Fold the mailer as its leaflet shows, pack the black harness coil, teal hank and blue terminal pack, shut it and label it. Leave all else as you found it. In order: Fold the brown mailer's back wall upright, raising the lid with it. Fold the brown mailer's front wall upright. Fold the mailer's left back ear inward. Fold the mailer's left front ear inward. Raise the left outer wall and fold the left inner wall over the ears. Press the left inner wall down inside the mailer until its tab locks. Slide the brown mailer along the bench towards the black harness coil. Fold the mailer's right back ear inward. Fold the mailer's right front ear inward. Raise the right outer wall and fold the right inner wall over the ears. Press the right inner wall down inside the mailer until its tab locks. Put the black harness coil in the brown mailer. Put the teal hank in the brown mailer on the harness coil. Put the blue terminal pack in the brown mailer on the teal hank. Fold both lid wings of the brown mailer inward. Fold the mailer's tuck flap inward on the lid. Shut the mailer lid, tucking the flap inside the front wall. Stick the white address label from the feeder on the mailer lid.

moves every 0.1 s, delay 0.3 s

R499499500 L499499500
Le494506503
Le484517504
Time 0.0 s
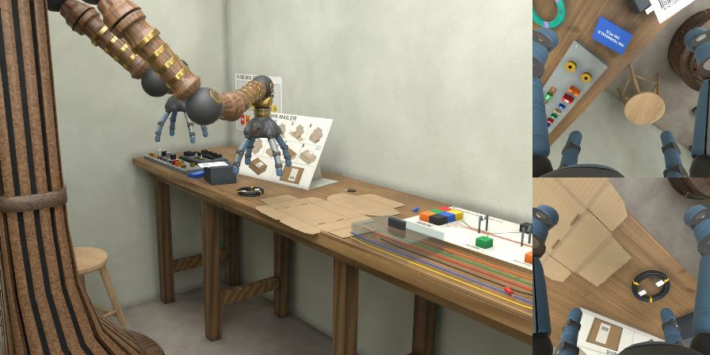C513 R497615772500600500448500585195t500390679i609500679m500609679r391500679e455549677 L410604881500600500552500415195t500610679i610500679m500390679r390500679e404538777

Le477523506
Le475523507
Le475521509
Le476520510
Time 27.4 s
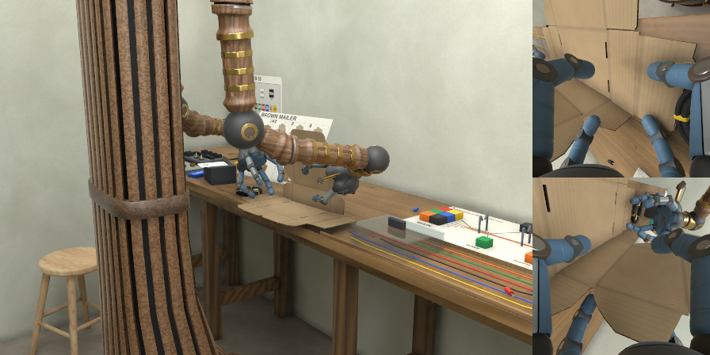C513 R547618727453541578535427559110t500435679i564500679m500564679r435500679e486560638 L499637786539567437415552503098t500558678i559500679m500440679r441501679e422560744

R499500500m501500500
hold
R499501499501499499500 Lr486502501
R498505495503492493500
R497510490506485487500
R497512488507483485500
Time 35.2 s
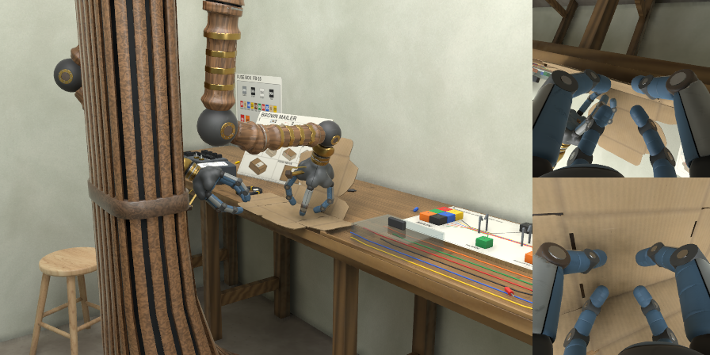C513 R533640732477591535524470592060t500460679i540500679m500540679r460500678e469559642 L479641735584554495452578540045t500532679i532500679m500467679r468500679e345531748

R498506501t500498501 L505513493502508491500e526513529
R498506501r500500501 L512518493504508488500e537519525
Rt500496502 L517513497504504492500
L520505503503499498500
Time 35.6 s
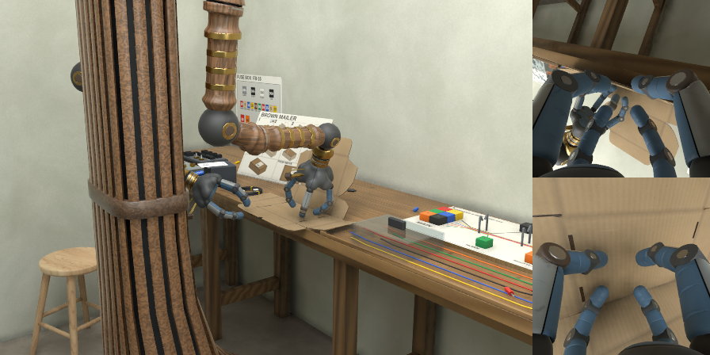C513 R532642732478591535524471592057t500463678i540500679m500540679r461500678e470559642 L480645732589543486467583546045t500532679i532500679m500467679r468500679e354535764

Rt500495502 L521500506502496501500
R498506501r498499501 L521499505502496501500
Rt500494503 L514499504
Rr497499502 L505499502500499501500
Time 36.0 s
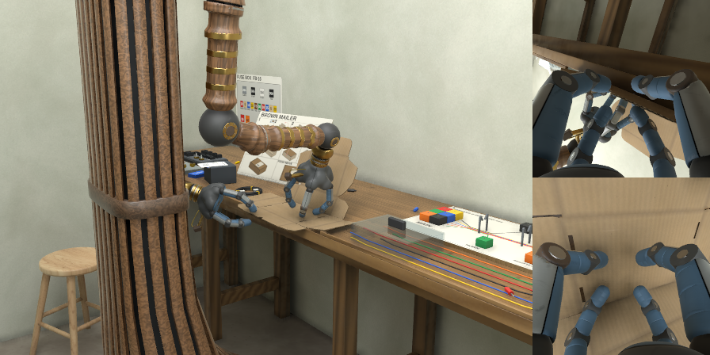C513 R532642732478591534524471593058t500463678i540500679m500540679r462500678e470559642 L487648733592537486474583550045t500532679i532500679m500467679r468500679e363541764

Rt500493503
hold
Rt500493504
Rt500492504r496499502
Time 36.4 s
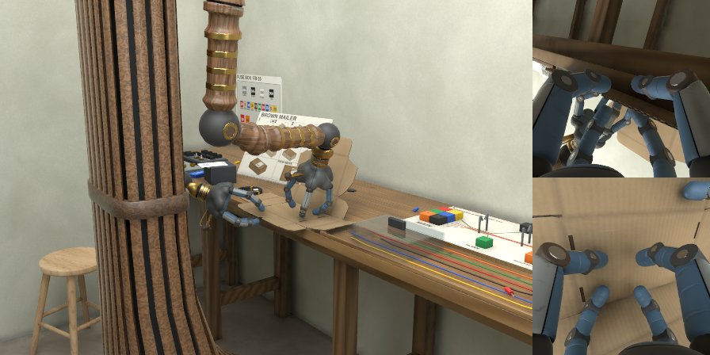C513 R532642732478591534524471593058t500462678i540500679m500540679r462500678e470559642 L492648734592538489472582550045t500532679i532500679m500467679r468500679e364542762

L501500499
L502501498
Rt500491503r495499501
hold
Rt500490504 L500499500
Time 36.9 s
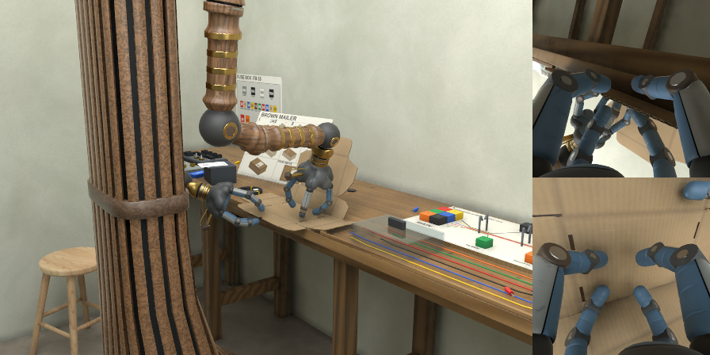C513 R532641732478591534524472593058t500462678i540500679m500540679r462500679e470559642 L492648734592538489472582550045t500532679i532500679m500467679r468500679e364542761

Rt500490504
Rr495500502 Lt500495500i496500500m500505500r505500500
Rt500489504r495500502 Lm500506500
Lt500495500i495500500m500506500r506500500
Rr494500502 Lt500495500i495500500m500506500r506500500
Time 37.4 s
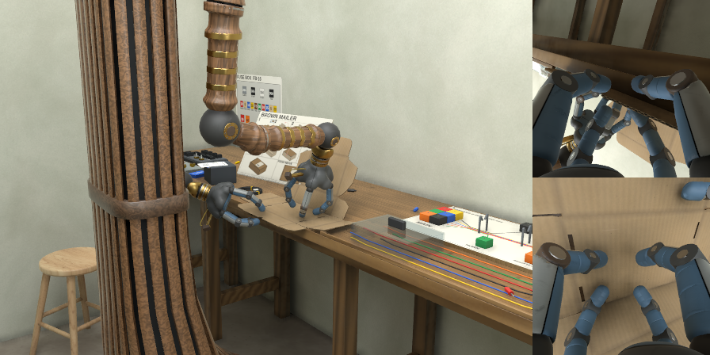C513 R532641732478591534524472593058t500462678i540500679m500540679r461500679e470559642 L492648734592538489472582550041t500530679i531500679m500470679r470500679e364542761

Lt500495500i495500500m500506500r506500500
Rt500488504 Lt500495500i495500500m500506500r506500500
Lt500494500i495500500m500506499r507500499
Lt500495500i494500500m500506499r507501499
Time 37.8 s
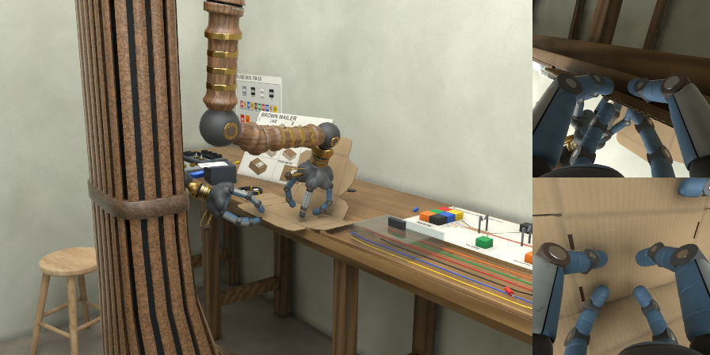C513 R532641732478591534524472593059t500462678i540500679m500540679r461500679e470559642 L492648734592538489472582550029t500524679i526500679m500476680r475500680e364542761

Rt500488504 Lt500494500i494500500m500506500r508501499
Rt500487504 Lt500494500i493499499m500505500r508502499
Rr493500502 Lt500494500i492499499m500505500r509502498
Rr493501502 Lt500494500i491499499m500506500r510502498
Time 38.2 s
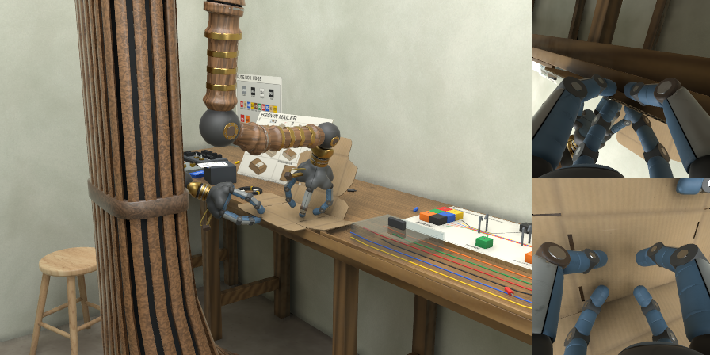C513 R532641733478591534524471593059t500461678i540500679m500540679r461500679e470559642 L492648734592538489472582550015t500517679i522501680m500483679r479498681e364542761

Li491499498m500506499r511503497
Lt500500499i490499497m500506499r511503497
Li489498497m500501499r512504496
hold
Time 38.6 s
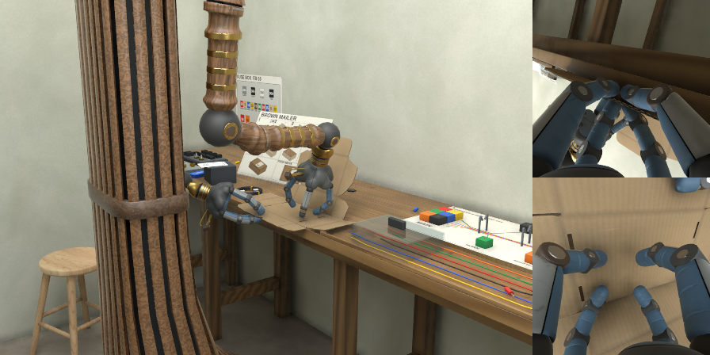C513 R532641733478591534524471593059t500461678i540500679m500540679r460500679e470559642 L492648734592538490472582550004t500512680i518502682m500488680r482496682e364542761

Lt500494498i491497495m500507497r512504494
Lt500485492i479497486m500520488r524504485
Lt500478487i468497477m500531479r536505475
Lt500477484i464497473m500535474r539505471
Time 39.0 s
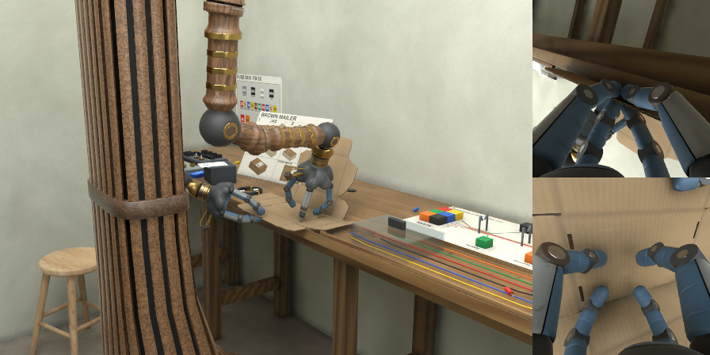C513 R532641733478591534524471593059t500461678i540500679m500540679r460500679e470559642 L492648734592537490472582550003t500512679i515503681m500489680r485496682e364542761

Lm500534475
hold
hold
L502495500497497509500
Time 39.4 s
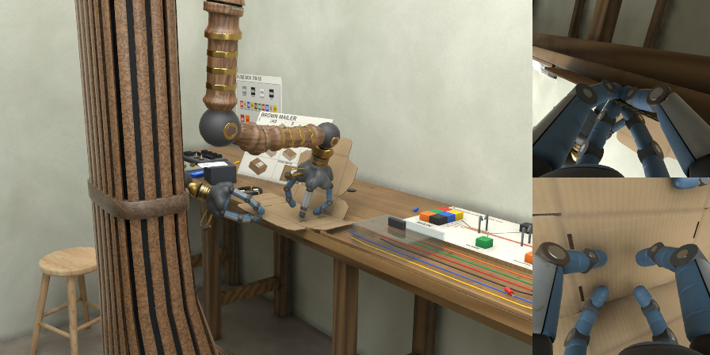C513 R532641733478591534524471593059t500461678i540500679m500540679r460500679e470559642 L492648734592537490473583550001t500510679i512503680m500490679r487495681e364542761

L504487501493494517500
Rt500488504 L505485502492494517500
L505487501493495515500
L506487501493495514500
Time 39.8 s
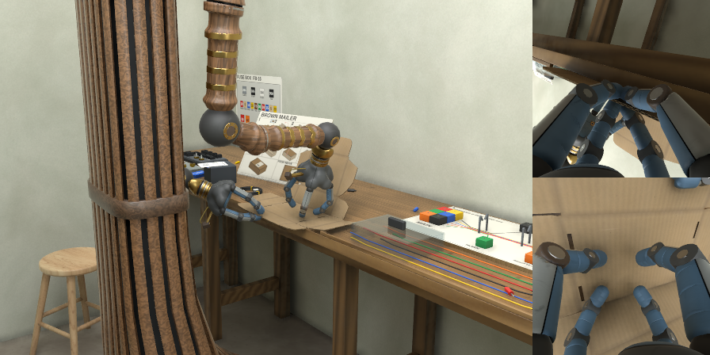C513 R532641733478591534524471593059t500461678i540500679m500540679r460500679e470559642 L493645734587549492459581542001t500511679i512504679m501490679r489496680e358540756

L507487502492495515500e499502449
Rt500488504 L509488504491495518500e508506458
L511488505491494520500r535503474e517510467
Rr495501501 L512489506491493521500
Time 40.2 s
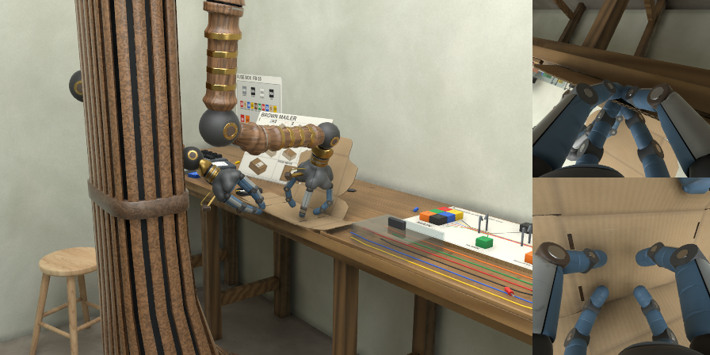C513 R532641733478591534524471593059t500461678i540500679m500540679r460500679e470559642 L494641735577563491442575530001t500512679i512505679m502491678r490497680e354539737

L512490506490494521500i466495475
Rt500489504 L513491507490495521500
L513493507491495521500
Rr496500502 L513494507492495521500
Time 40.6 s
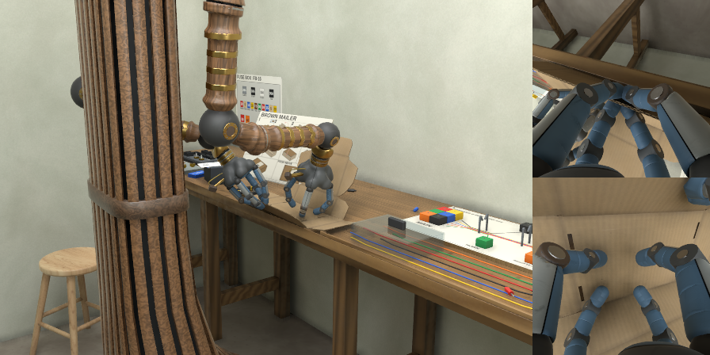C513 R532641733478591534524471593059t500461678i540500679m500540679r459501679e470559642 L498637737553584485417554512001t500512679i512505679m502492678r490498679e363545726

R498507500 L514495507492496522500
Rr496499502 L514496507491496522500
L514497508491496522500
L514499508490497521500
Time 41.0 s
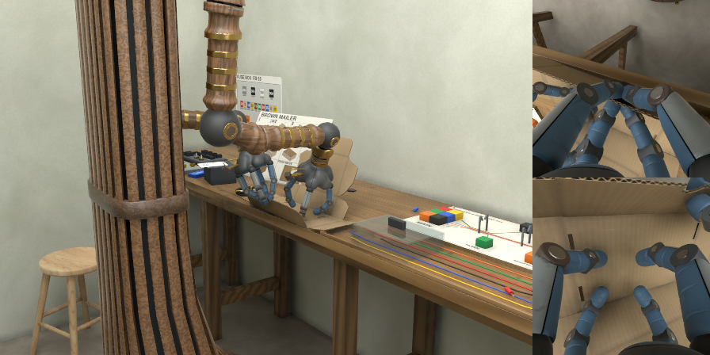C513 R532641733478591534524471593059t500461678i540500679m500540679r459501679e470559642 L501636739529593477405530502000t500512679i512506679m503492678r491498679e382554728

Rr497499502 L513500507491498519500
L511500506493499515500m496531477
L506500503497499507500
L500499499503499497500
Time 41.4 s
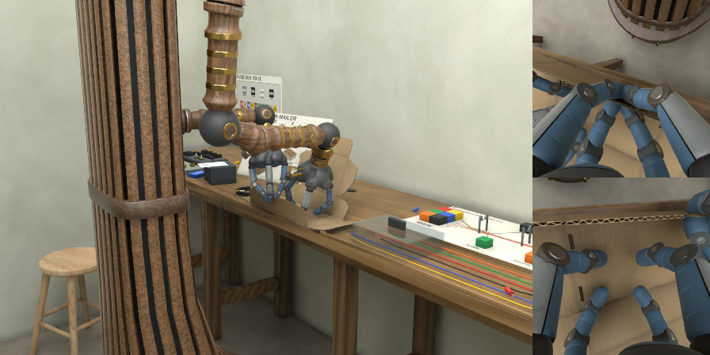C513 R533641733478591534524471593059t500461678i540500679m500540679r459501679e470559642 L505635742502593463400500495000t500512679i512506679m503492678r491498679e406560733

L496499497507500491500
Rr497499501 L496500496508500491500t500478486i469494478m495528480r530502478
L498502497505500494500t500476485i466494475m495530478r533502475
L500505499m495531477
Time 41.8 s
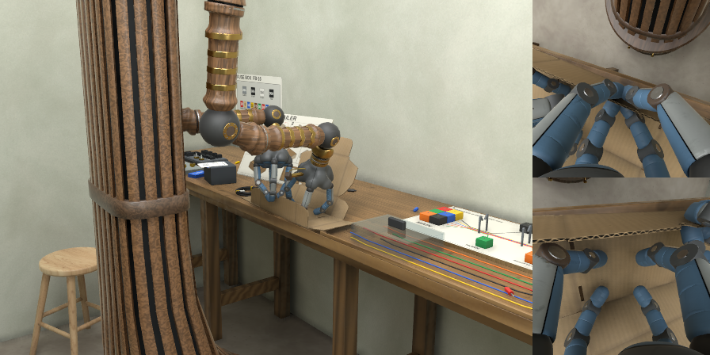C513 R533641733478591534525471592059t500461678i540500679m500540679r459501679e469559642 L506635742503593464400501494000t500512679i512506679m503492678r491498679e406560733

Rr498498501
L501505499
L501505499502500500500
hold
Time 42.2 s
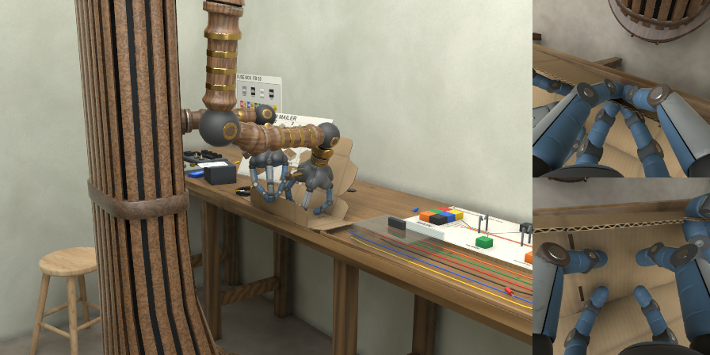C513 R533641733478591535524471593059t500461678i540500679m500540679r459501679e470559642 L505635742508594467400507494000t500512679i512506679m503492678r491498679e401559732

R498507500
R498494500r499498501 L501504499
R498475500e490499504 L501503499
R499460499t500497501r501500500 L503501499
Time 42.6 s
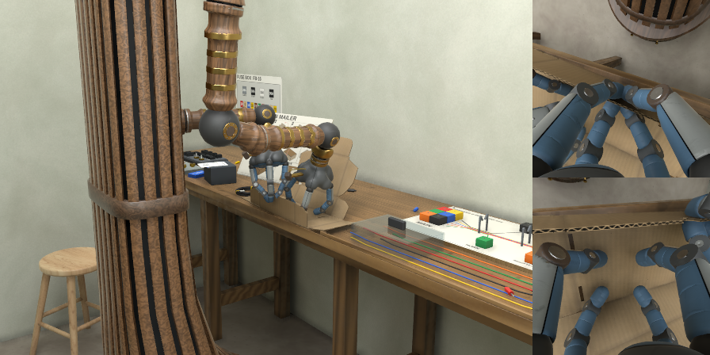C513 R533641733478591534524471593059t500461678i540500679m500540679r459501679e470559642 L505635742509594468400507494000t500512679i512506679m503492678r491498679e401559732

R499455499t500507498r502501499 L506499499501498500500
R498462499t500509497 L510499498500497500500
R499474499 L513500498500496501500t500476484i465494474m494531477
R500487499 L511502499
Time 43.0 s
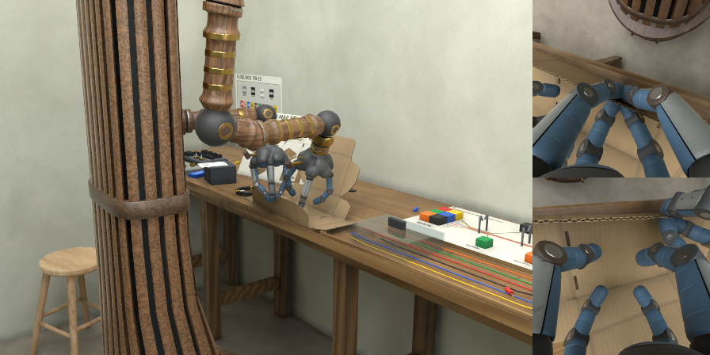C513 R532627733478591535525470592067t500453681i540500679m500540679r459499680e466559643 L507635742509594469401508493000t500512679i512506679m503492678r491497679e401559732

R500495499 L505505499m493531477
L501505499
hold
hold
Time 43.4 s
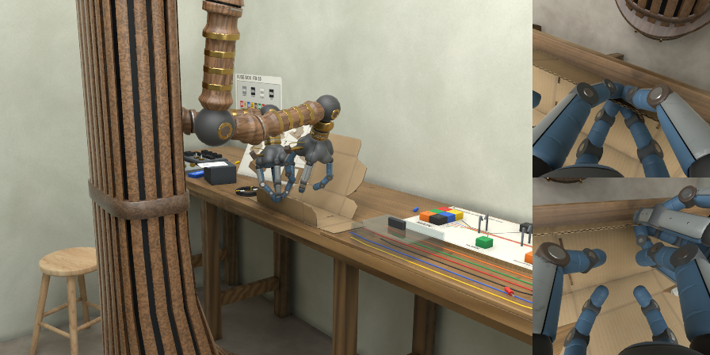C513 R532619733478591536524470592061t500460679i540500679m500540679r460500679e466559643 L511635742510594469401507490000t500512679i512506679m503492678r491497679e405560733

hold
Lm493530478
hold
R500500499
hold
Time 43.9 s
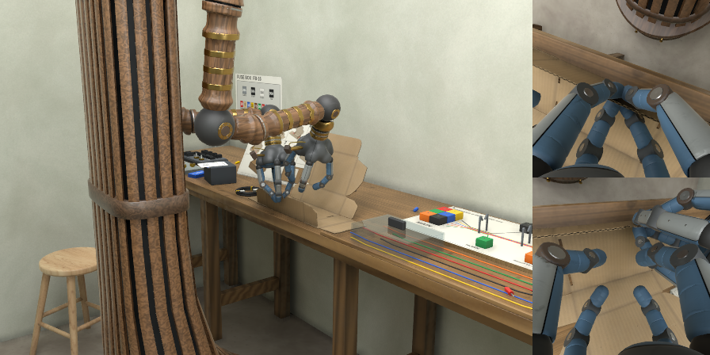C513 R532619733477591536524470592061t500460679i540500679m500540679r460500679e466559643 L511635742510594468401507490000t500512679i512506679m503492678r491497679e405560733

R501500499
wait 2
R516493486502499502500 L500505499
R533485473504497504500 L501505500m492530478
R541483468504496504500 L502505500
R541484468504496504500 L502505500
